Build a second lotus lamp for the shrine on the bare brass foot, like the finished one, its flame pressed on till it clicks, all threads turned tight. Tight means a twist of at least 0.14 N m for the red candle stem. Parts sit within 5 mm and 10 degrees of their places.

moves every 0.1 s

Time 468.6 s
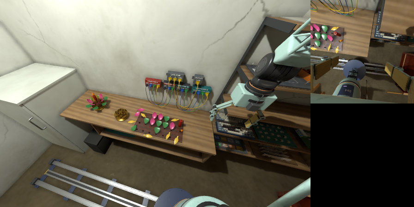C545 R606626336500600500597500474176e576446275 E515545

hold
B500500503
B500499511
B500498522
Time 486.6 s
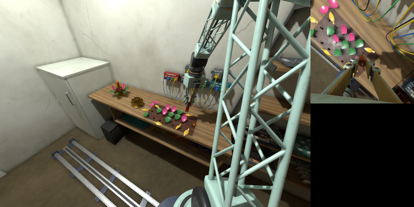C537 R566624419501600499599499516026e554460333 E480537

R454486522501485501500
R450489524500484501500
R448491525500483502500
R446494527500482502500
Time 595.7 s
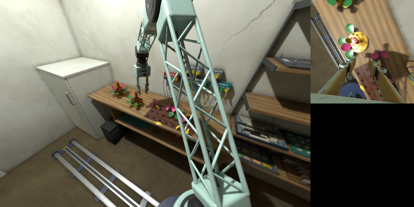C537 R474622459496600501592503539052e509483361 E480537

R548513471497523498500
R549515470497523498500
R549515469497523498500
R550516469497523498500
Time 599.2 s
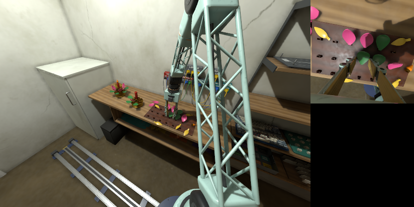C537 R534659423499600495589499455052e539477360 E480537

R501500502
R501500501
hold
R500500501500500500485
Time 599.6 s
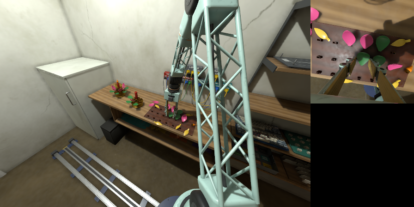C537 R535659424499600495589499455052e539477361 E480537

hold
R500500500
hold
hold
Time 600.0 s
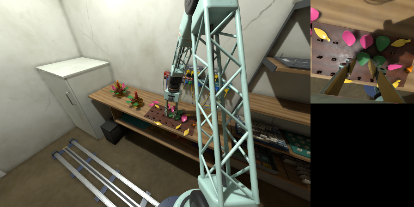C537 R535659424499600495589499455052e539477361 E480537

hold
hold
hold
hold
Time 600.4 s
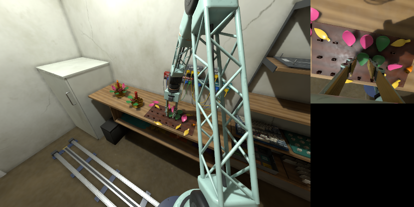C537 R535659424499600495589499455044e539477361 E480537

hold
hold
hold
hold
R500499500500502500500
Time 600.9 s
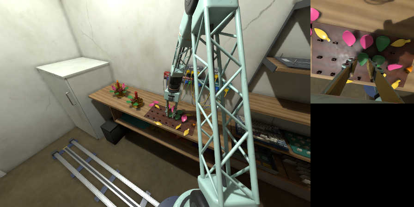C537 R535659424499600495589499455040e539477361 E480537

R501498499500504500500
R501497499
R500496500
R499495500
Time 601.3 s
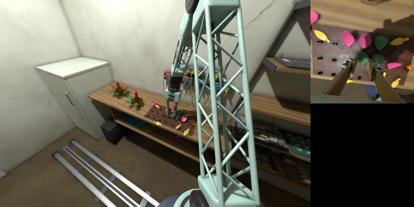C537 R535658424498600495588499452040e539477360 E480537

R500494500
hold
hold
hold
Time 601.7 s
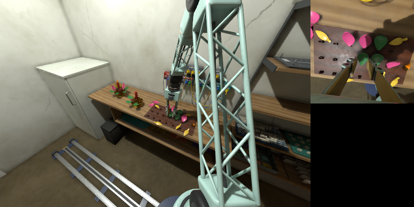C537 R535656424498600495588499452040e540476359 E480537

hold
R500493500
R499487501
R497480503
R493478507
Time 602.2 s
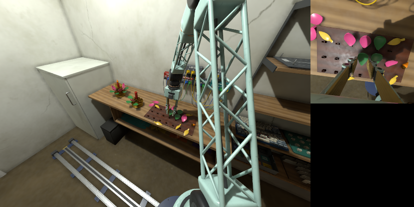C537 R534652424498600496588499452040e539474356 E480537

R485478514500499500500
R476481522500498500500
R468486530501496500500
R462490536501494501500
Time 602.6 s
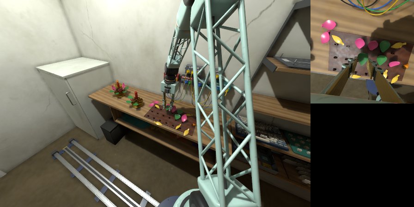C537 R526644432499600496589499454040e535473355 E480537

R458494540502492501500
R456496542502491501500
R455496542503490501500
R455496543503490502500
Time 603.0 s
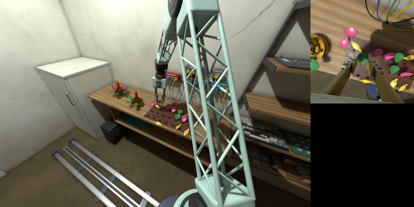C537 R508641449499600497594500466040e525480363 E480537

R455497543503490502500
R456496543504491502500
R455497542504491502500
R456496542504490502500
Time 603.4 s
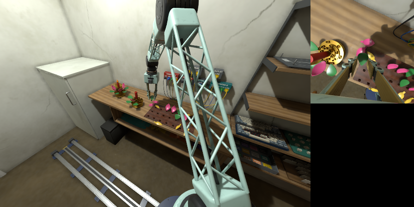C537 R490639466499600499598501478040e516490371 E480537

R455497543504490502500
R456497543504490502500
R455497543504491502500
R456498543504492502500
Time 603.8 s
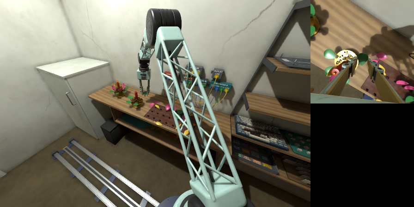C537 R472637484498600501600502492040e506503380 E480537

R457499539503493502500
R460502534503495502500
R467506523503497502500
R475509511
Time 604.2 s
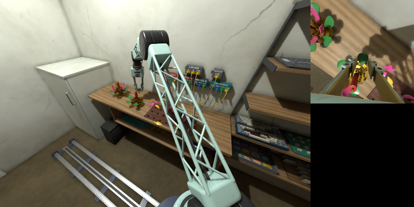C537 R456637497497600502600503500040e497519388 E480537

R486513498
R494516489
R499512486
R500507490501499501500
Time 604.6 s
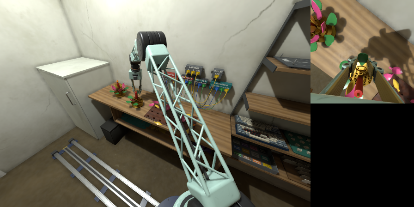C537 R452643494496600504600504500040e495518387 E480537

R500505494
hold
R500501499
hold
